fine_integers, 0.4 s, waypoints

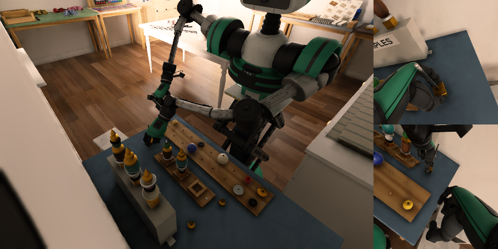R 313 -332 75, -4 21 -98, 99 17 -1, 26, tips 16 18 106, 16 76 108, 7 43 74, -10 40 66, -21 39 60. L 499 -211 41, 9 -27 -96, -93 -36 1, 24, tips 15 -24 124, 25 -62 125, 6 -63 125, -10 -40 58, -21 -40 53. Base. Camera 797 381 702, -50 -56 -66, -75 66 1
31335,-33159,7523,-19146,-22596,-2025,2617,1639,1833,10637,1612,7582,10780,663,4316,7380,-962,4001,6615,-2129,3920,5953,49883,-21141,4131,24316,-16745,3430,2380,1476,-2356,12430,2481,-6184,12532,562,-6288,12532,-969,-4037,5789,-2146,-4019,5255,0,0,0

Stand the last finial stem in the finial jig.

31314,-33138,7544,-19149,-22601,-2021,2619,1603,1784,10620,1591,7593,10781,664,4316,7390,-962,4000,6573,-2104,3928,5944,49838,-20931,14106,24229,-16852,3439,895,1852,-5697,11191,2142,-4467,11886,507,-4644,11798,-977,-4071,5756,-2115,-4038,5221,15,5,-3
